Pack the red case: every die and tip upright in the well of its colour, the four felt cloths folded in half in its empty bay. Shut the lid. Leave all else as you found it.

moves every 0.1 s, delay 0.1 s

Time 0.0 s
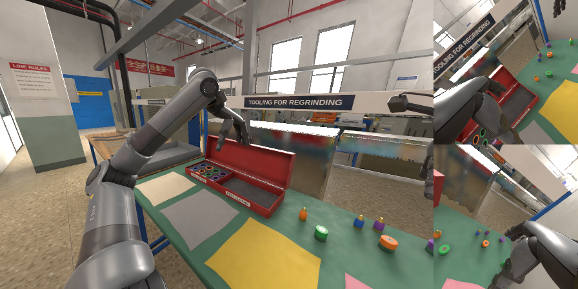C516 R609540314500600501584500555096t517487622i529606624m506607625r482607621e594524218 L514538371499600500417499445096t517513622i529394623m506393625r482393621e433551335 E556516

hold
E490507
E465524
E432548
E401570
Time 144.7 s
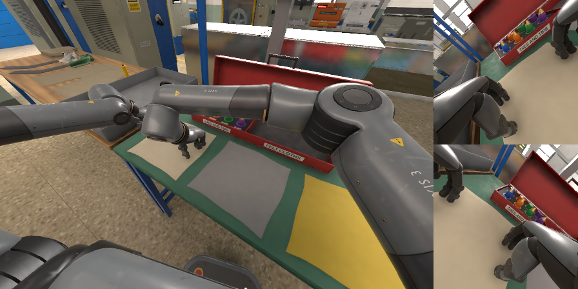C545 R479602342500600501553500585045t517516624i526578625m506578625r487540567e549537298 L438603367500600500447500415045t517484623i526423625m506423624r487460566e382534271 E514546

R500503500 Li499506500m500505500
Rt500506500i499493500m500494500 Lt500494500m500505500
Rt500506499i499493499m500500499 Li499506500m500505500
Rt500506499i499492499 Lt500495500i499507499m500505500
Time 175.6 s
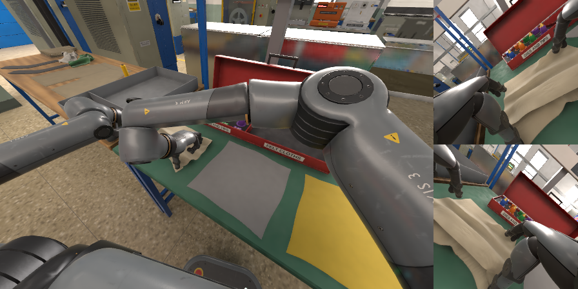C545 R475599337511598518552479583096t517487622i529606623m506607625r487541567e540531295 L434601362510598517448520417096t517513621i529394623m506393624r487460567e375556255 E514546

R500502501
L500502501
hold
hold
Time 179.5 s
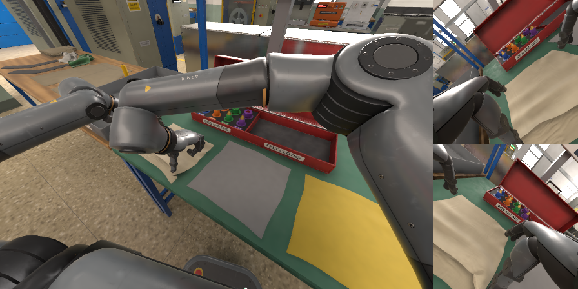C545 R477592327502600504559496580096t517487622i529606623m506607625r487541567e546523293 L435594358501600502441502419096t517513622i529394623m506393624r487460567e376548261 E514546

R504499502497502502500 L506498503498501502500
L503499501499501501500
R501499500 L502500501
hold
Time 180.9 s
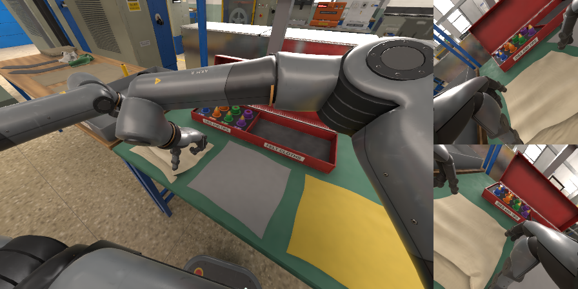C545 R478592327500600500561500579096t517487622i529606623m506607625r487541567e548523294 L436594360500600500440500420072t517513622i529395623m506453588r487460567e377545263 E514546

hold
Lm500501496
hold
Rm500495500
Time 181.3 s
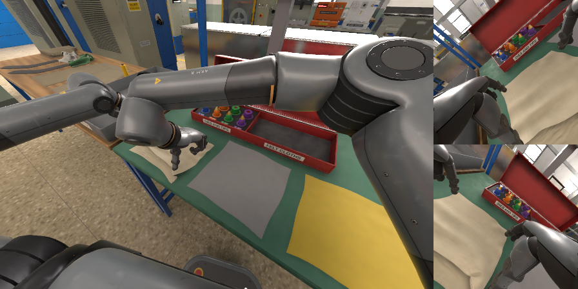C545 R478592327500600500561500579096t517487622i529606623m506607625r487541567e548523294 L436594360500600500440500420071t517513622i529395623m506456575r487460567e377545263 E514546

Rm500475497
Ri500499500m500449479
Rm500445456
Rm500464459
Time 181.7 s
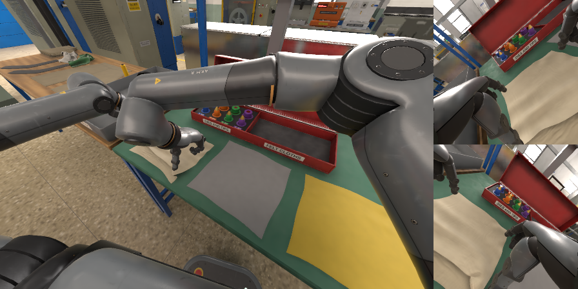C545 R478592327500600500561500579078t517487622i529605624m506557604r487541567e548523294 L436594360500600500440500420071t517513622i529395623m506456575r487460567e377545263 E514546

hold
hold
Rm500499494
Rm500500495
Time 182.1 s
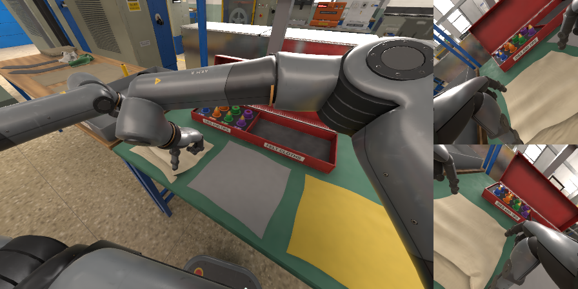C545 R478592327500600500561500579071t517487622i529605623m506544579r487541567e548523293 L436594360500600500440500420071t517513622i529395623m506456575r487460567e377545263 E514546

hold
Rt500511502i499490502 Lt500495502i499510502
R500501500t500517502i498484502 Lt500490502i498516502
R500502500t500517501i499484501 L500501500t500489501i498516501
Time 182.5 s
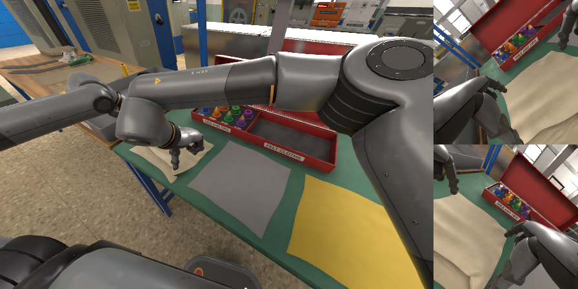C545 R478592327500600500561500579058t517496624i528596625m506544575r487541567e548523294 L436594360500600500440500420062t517508623i528404625m506456575r487460567e377545263 E514546

R500503500t500512500i499489500 L501503500t500489501i499511500
R501504500t500511500i499490500 L501504499t500489500i499510500
R501505500t500509500i499489500 L500504499t500489500i499511500
R500505500t500507500i499489500 L500504500t500490500i499511500
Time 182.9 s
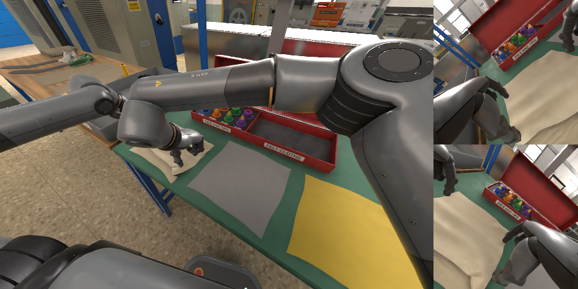C545 R478593328500600500561500579035t517511624i527581625m506544575r487541567e548524294 L437595359500600500440500420041t517494624i527419625m506456575r487460567e377545263 E514546

R500504500t500503500i500495500 L500504500t500490500i500505500
R500504500i500496500 L501504500t500490500i500504500
R500504500t500501500 L501504500t500499500i500505499
R500504500t500503500 L501504500t501489498i499517496m500500498r500500498
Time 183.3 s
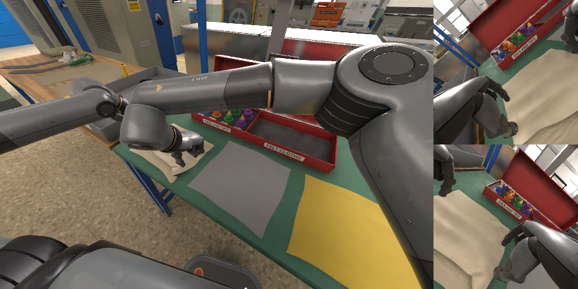C545 R478595328500600500561500579028t517515624i526574625m506544575r487541567e547525294 L437597359500600500440500420026t517484624i526426625m506456575r487460567e377545264 E514546

R500504500t499500500 L500504500t500500499i500499500m500501500r500499500
R501504500t500504499i500495499m500500499r500500499 L500504500t500495499i500501500m500501500r500499500
R501504500t500503500i500500499m500499500r500499500 L500504500t499502501i501491502m500500501r500500501
R500504501i500501500m500500501 L501504499
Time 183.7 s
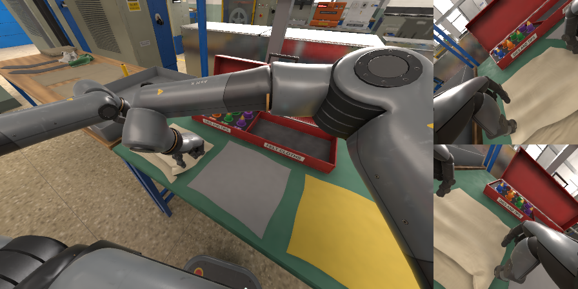C545 R478597328500600500561500579023t517518623i526572624m506543575r487540566e547526294 L437599360500600500440500420022t517481623i526428625m506457575r487459567e377544264 E514546

R500505500m500500501 L501504499
R500504500 L500504500
R501504500r500501500 L500503500
R501504500 L500503500
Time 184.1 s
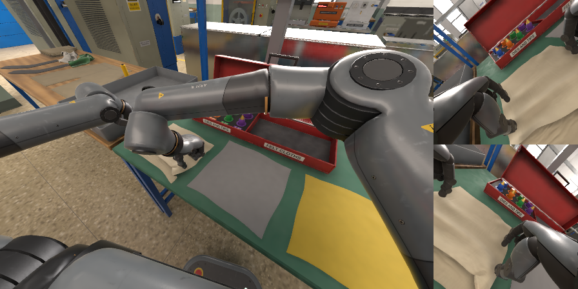C545 R479599328500600500561500579024t517519624i526574625m506544575r487540567e547526295 L437601359500600500440500420024t517482624i526426625m506456575r487460567e377544264 E514546

R500503500 L501503500
R500502500 L500502500
hold
hold
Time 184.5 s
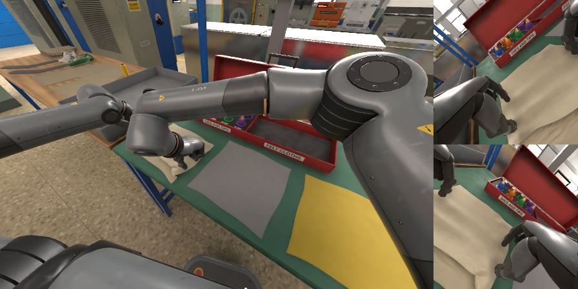C545 R479600328500600500561500579024t517519624i526574625m506544575r487541567e547527295 L437601359500600500440500420024t517482624i526426625m506456575r487460567e377544264 E514546

R500500500
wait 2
R499500501
R497500502 L500501500
R495499503 L500501499
R494499504 L500501499
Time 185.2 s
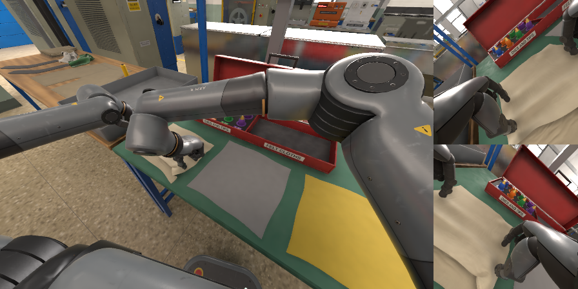C545 R477600329500600500561500579024t517519624i526574625m506544575r487541567e546527295 L437602359500600500440500420024t517482624i526426625m506456575r487460567e377544264 E514546

R494500504 L499501499
R494500504
R495501503 L499501499
R496502502
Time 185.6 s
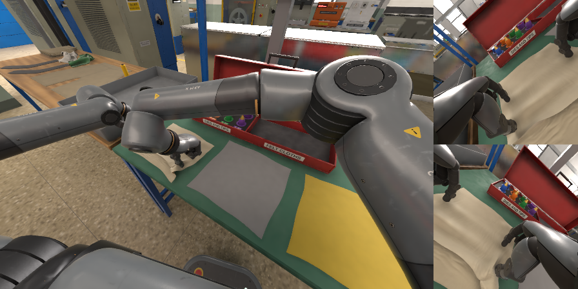C545 R475600331500600500561500579024t517519624i526574625m506544575r487541567e543528295 L437602359500600500440500420024t517482624i526426625m506456575r487460567e377545263 E514546

L500501500
R500501500
hold
hold
R500500500
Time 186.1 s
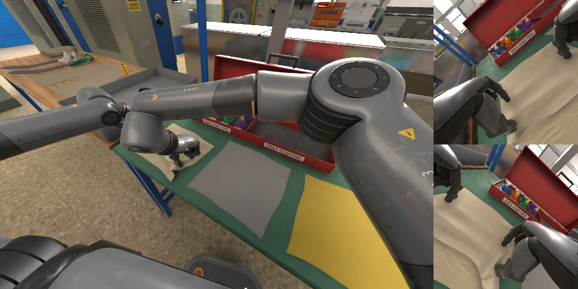C545 R474601331500600500561500579024t517519624i526574625m506544575r487541567e543528295 L437603359500600500440500420024t517482624i526426625m506456575r487460567e377545264 E514546

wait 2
R500501500
R500502500 L500502499
R500502500
R500502500 L500503500
R500502500
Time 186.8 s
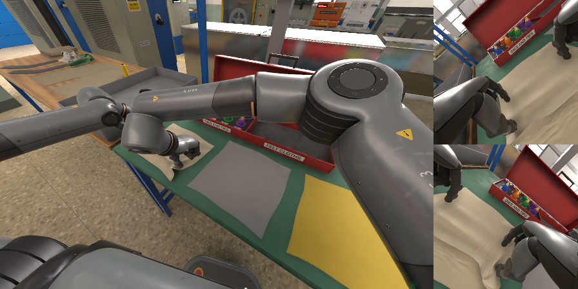C545 R474602331500600500561500579024t517519624i526574625m506544575r487541567e542529295 L437603359500600500440500420024t517482624i526426625m506456575r487460567e377545264 E514546

R500503500 L500503500
hold
Rt500499500 Lt500499500
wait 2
Lt501499499
Lt501498499
Rt500502500i500497500 Lt501495500i500503500
Rt500508500i499492500 Lt500491500i499508500
R500502500t500512500i499488500 Lt500489500i499512500
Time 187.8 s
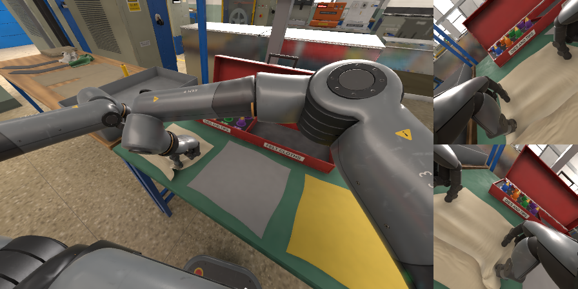C545 R474602331500600500561500579023t517519624i526573625m506544575r487541567e542529295 L437603359500600500440500420020t517478624i526427625m506456575r487460567e377545264 E514546

Rt500512500i499493500 L500503499499500501500t500489500i499513500
Rt500503500i499494499m500500499 L499503499t500497499i499507498m500500499
Rt501506498i499489497m500500498r500500498 Lt500493498i499512496m500500497r500500497
Rt501508497i499485496m500500497r500500497 Lt500491498i499513496
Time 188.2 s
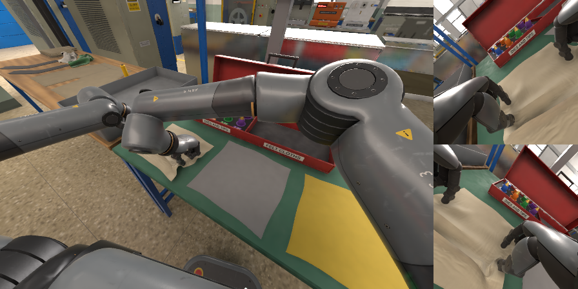C545 R474602331500600500561500579008t517530623i525564624m506544574r487541566e542529295 L437603359500600500440500420005t517469622i525438624m506456573r487460565e377545264 E514546

Rt501508498m500500497 Lm500500497r500500497
Rm500500497r500500497 Lm500500497r500500497
Rm500500497r500500497 Lm500500497r500500497
R501501501t500503499i500499500m500500497 L500502501t500503502i501494503m500500504r500500504
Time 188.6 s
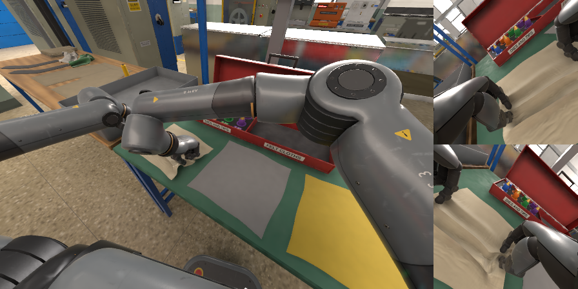C545 R474602331500600500561500579000t517535622i524555622m506544570r487541562e542529295 L436603359499600499440499420000t517464622i524446622m506456570r487460562e377544264 E514546

R501502501t500504499i500499500m500500497r500500497 Lt500502501i500496502r500500504
Rm500500497 Lt500497499i500501500m500500502r500500502
Ri500498500m500500497r500500497 L500503500t500495499i500505499m500500497r500500497
Rt500504499m500500497r500501497 Lt500497499i500503499
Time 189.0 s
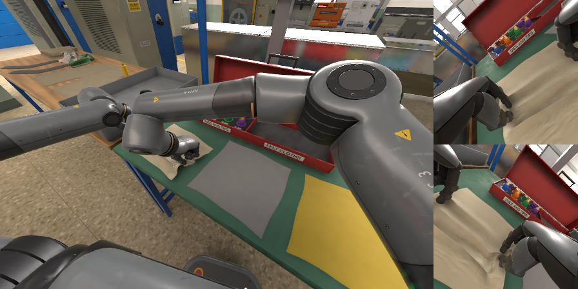C545 R474602331500600500561500579000t517536622i524555622m506544567r487541559e543529295 L437603359499600500440499420000t517463622i524443624m506456573r487460564e377544264 E514546

R501502501m500500497 Lt500499500i500501500m500500497r500500497
Rm500501498 Lt500501500m500500497r500499498
Ri500499500m500501498r500501499 Li500499501m500500499r500499499
R501503501 L500503500t500502501r500500501
Ri500498500 Li500498501m500500502
R501502501t501505499 Lm500500502r500500502
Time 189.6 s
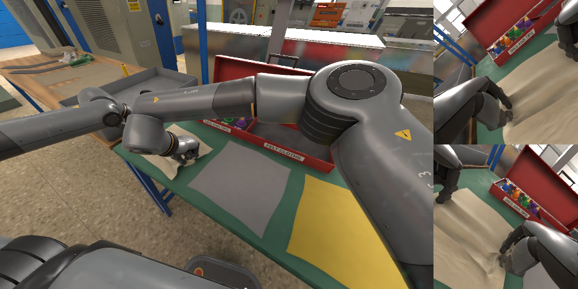C545 R474602331499600500561500579000t517536622i524553623m506545563r486542556e543529295 L437603359499600500440499420000t517463623i524444624m506456571r487459563e377544264 E514546

Lm500500502r500500502
Rt500504500i500499500 Lm500500502
Rt500502500i500501500m500500501
Rt500501500i500502500m500500502r500500502 Lr500500501
Ri500502501m500499503r500499503 Lm500500501
Rt500500501i500502501m500499504r500499504
Rt500499501i500502501m500499504r500499504
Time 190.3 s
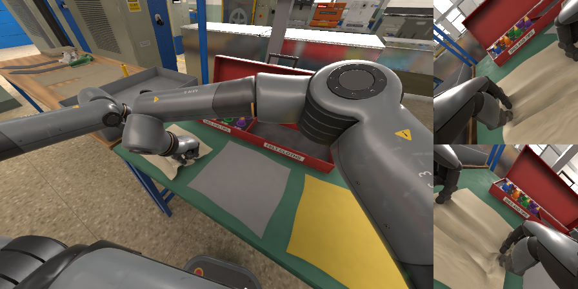C545 R474602331499600500561500579000t517536622i524555623m506544566r487542559e543529295 L436603359499600500440499420000t517463623i524444624m506457573r487459565e377544264 E514546

Ri500502501m500500504 L500503500r500500501
R500501501t499497500i500504501m500500503r500499503 L500501500t500504501i501496501m500500501
R500499501t500493501i501507501m500500504r500499504 L500499500t500508501i501492501r500500501
R500496500t500491501i501510501m500500505r500499504 L500495500t500510501i501490501m500500502r500500501
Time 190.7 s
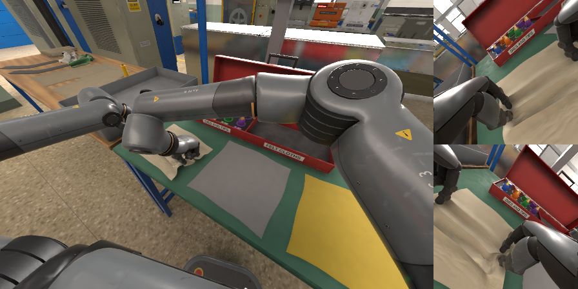C545 R474602331500600500561500579000t517534623i525558624m506544571r487540564e543529295 L436603359499600499440499420000t517466623i525442624m506457574r487459566e377545264 E514546

R500491499t500491501i501509501r500500503 L501491500t500509500i501491500
R501488499t500495500 L502488500t500505500
R501488499i500501500 L504487500i500498500
R501488498500501500500 L505488501500501500500
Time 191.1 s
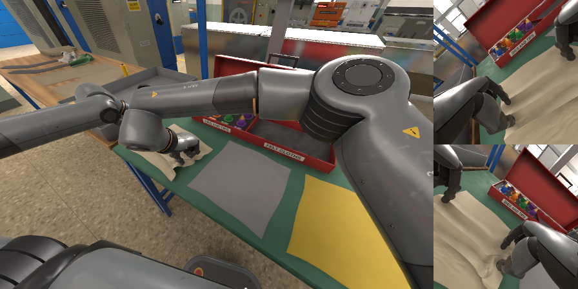C545 R475598331500600500561500579013t517526624i525567625m506544575r487540566e543527294 L437599359499600499440499420012t517474624i525433625m506457575r487459566e377545264 E514546

R501489498 L506490502
R501491498500501500500 L505492501500501500500
R501494499 L503494501
R501497499 L502497500
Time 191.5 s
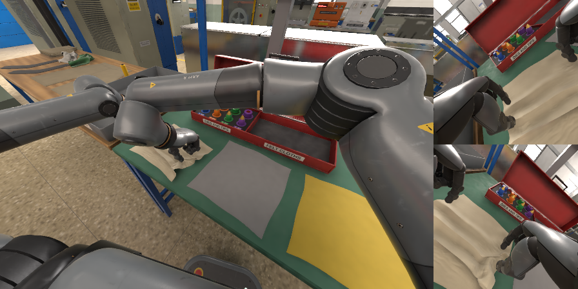C545 R475594330500600500562500578013t517526624i525566625m506544575r487540566e544525294 L439595359499600499439499421013t517475624i525433625m506457575r487459566e378543265 E514546

R501498500 L501499500
R500499500 L501499500
hold
hold
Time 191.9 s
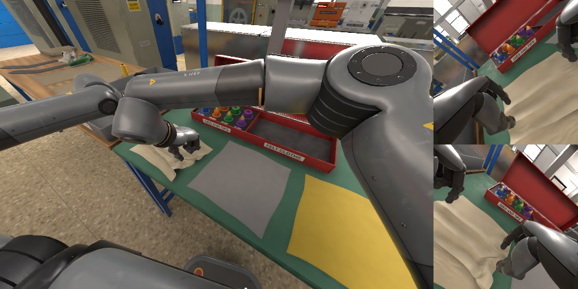C545 R475593330500600500562500578013t517526624i525566625m506544575r487540566e544525294 L439595360499600499439499421013t517475624i525433625m506457575r487459566e378543265 E514546

hold
Lt500501500i500498501
Lt499509501i501489502m500499511
Lt499522502i502478502m500485534
Lt500531500i503468499m500462546
Lt501530496i503472496m500442536
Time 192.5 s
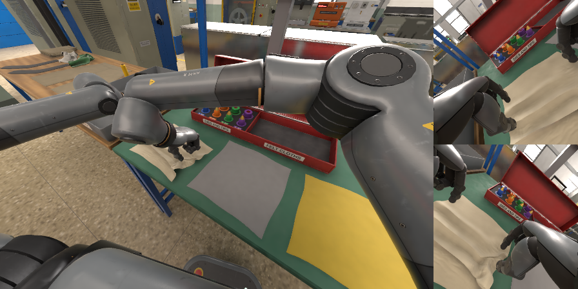C545 R475593330500600500562500578013t517526624i525566625m506544575r487540566e544525294 L439595360499600499439499421038t516489626i527417627m506451598r487459566e378543265 E514546

Lt501519496m500455516
Lm500473502
Lm500488499
Lm500493500
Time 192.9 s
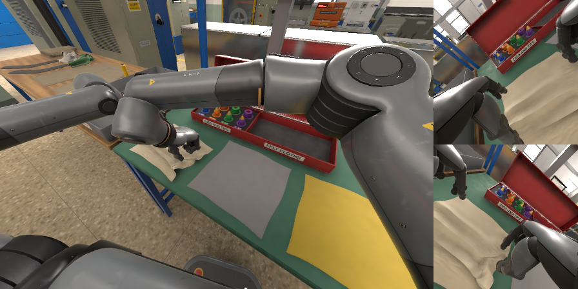C545 R475593330500600500562500578013t517526624i525566625m506544575r487540566e544525294 L439595360499600499439499421096t517513622i529398625m506397624r487459566e378543265 E514546

Ri500501500
Rt499495501i501507501m500500505
Rt499483502i502520502m500503523
Rt500470500i503530500m500526542
